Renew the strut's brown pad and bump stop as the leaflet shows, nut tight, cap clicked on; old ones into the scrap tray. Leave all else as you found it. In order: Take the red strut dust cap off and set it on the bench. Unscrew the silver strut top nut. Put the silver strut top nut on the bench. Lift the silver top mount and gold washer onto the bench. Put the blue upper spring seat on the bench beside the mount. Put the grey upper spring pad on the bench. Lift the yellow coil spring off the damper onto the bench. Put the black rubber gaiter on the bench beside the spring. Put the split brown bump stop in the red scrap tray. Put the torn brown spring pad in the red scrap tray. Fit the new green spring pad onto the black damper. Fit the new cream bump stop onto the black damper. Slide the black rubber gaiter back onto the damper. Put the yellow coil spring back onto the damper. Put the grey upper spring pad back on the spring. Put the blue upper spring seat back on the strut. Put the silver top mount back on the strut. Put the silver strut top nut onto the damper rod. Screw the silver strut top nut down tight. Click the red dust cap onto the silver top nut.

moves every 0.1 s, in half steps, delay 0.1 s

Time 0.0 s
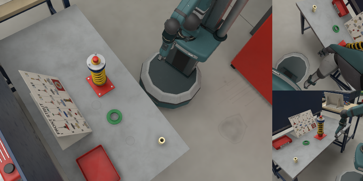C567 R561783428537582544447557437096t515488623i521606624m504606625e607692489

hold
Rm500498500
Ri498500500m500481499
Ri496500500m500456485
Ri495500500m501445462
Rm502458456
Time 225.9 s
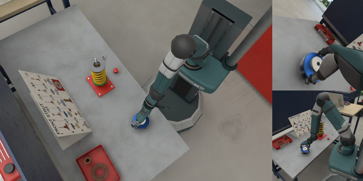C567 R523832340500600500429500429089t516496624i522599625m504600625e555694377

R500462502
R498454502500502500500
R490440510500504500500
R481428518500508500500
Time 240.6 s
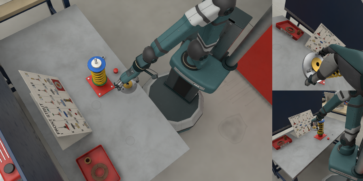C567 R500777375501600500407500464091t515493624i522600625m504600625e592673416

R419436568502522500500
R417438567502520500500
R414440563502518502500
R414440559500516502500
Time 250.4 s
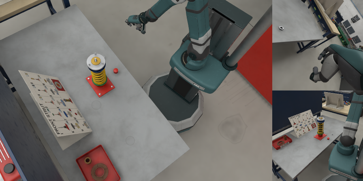C567 R514810490508599513415500552018t516524606i517570608m506544575e569680439

R556556591506518497500
R556556589506518497500
R553554584504516497500
R541542565504512497500
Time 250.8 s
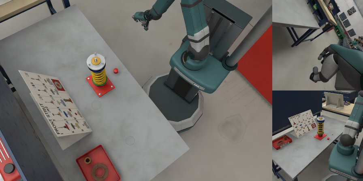C567 R525821507512598515422500563018t516524606i517570608m506544575e565687453

R527528546504508497500
R515512524
hold
hold
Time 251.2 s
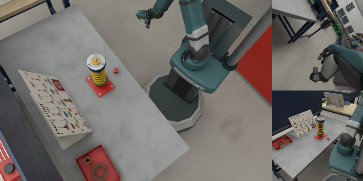C567 R529826515514598515425500567018t516524606i517570608m506544575e565693462

hold
hold
B500500506
B500500517
B500500530
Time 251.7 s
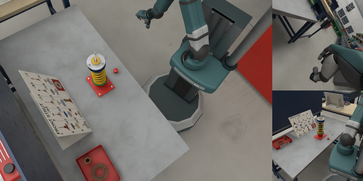C567 R529826514514598516425500566018t516524606i517570608m506544575e565693462

B500500542
R500500500500500500500 B500500553
B500500563
R498500498 B500500570
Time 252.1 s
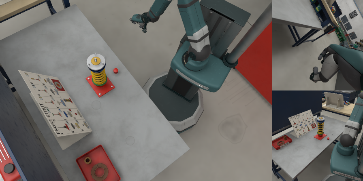C567 R518826504512598517417500556018t516524606i517570608m506544575e561693457

B500500576
B500500580
B500500582
B500500582
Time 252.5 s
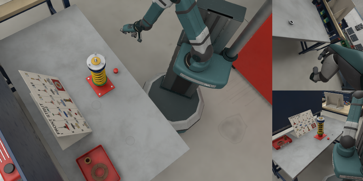C567 R503826483507598519407500536018t516524606i517570608m506544575e556693447

B500500580
B500500576
B500500570
B500500562
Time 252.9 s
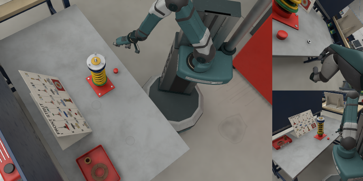C567 R494826460503598521401500515018t516524606i517570608m506544575e553693436

R500500500 B500500553
B500500542
B500500530
R500500500 B500500518
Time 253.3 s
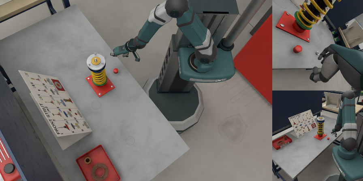C567 R490826444500598521400500500018t516524606i517570608m506544575e552693428

B499500508
R500500502 B495500506
B488500512
B479500521
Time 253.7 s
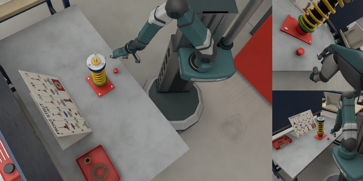C567 R490826441499598521400500497018t516524606i517570608m506544575e552693427

R500500500 B471499530
B464499537
B458498544
R500500500 B452498550
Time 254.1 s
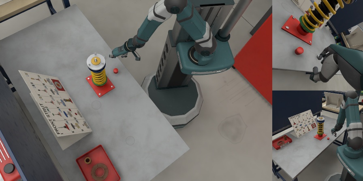C567 R488826444497598521401500488018t516524606i517570608m506544575e551693433

B445497558
B440497562
B435496568
B431495571
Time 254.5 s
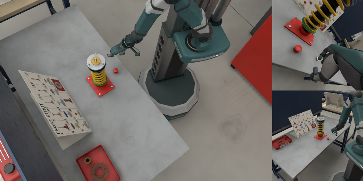C567 R484826447494598520404500472018t516524606i517570608m506544575e549693447

R500500498 B428495575
B427495575
B425495578
B424494579
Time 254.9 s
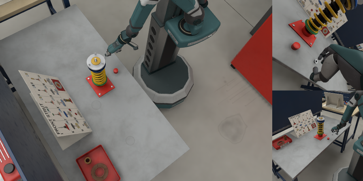C567 R479826449490598518413500452018t516524606i517570608m506544575e542693463

B424494579
B425494577
B427495574
B429495572
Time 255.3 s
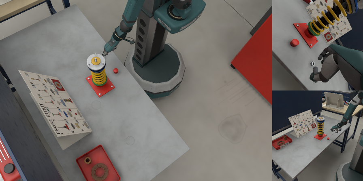C567 R473826451486598515426500433018t516524606i517570608m506544575e531693479

B433495569
B437495565
B442496559
B448497553
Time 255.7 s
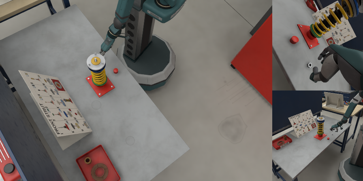C567 R467826452484598512439500421018t516524606i517570608m506544575e518693491

B454497547
B460498541
R500500500 B467498533
B475498525
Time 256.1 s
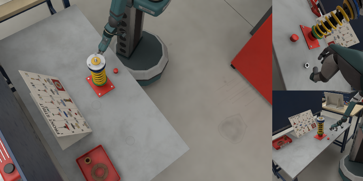C567 R462826452482598510452500412018t516524606i517570608m506544575e507693498

R500500500 B483499517
B490499508
hold
hold
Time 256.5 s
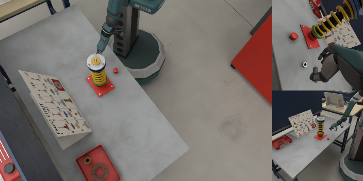C567 R460826452481598509456500410018t516524606i517570608m506544575e503693500

hold
hold
hold
hold
